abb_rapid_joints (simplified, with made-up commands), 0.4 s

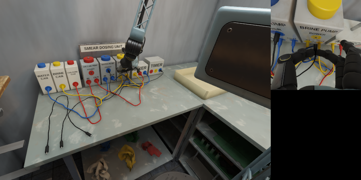R joints 20 69 14 105 31 -36 52, 779 -153 917, 53 -27 -80, -27 -95 14, 4, tips 0 -16 159, 30 89 178, 0 12 162, -30 89 178. Torso joints 801. Camera 119 391 1332, 59 -58 -56, -67 -74 7
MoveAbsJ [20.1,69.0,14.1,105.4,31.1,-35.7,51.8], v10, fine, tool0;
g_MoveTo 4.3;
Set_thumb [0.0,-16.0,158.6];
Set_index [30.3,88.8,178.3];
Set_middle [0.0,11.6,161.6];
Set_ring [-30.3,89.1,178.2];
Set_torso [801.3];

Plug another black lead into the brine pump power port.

MoveAbsJ [20.1,69.0,14.2,105.5,31.1,-35.8,51.9], v10, fine, tool0;
g_MoveTo 0.0;
Set_thumb [0.0,-3.0,148.7];
Set_index [30.3,110.8,167.0];
Set_middle [0.0,-6.4,151.2];
Set_ring [-30.3,111.2,166.9];
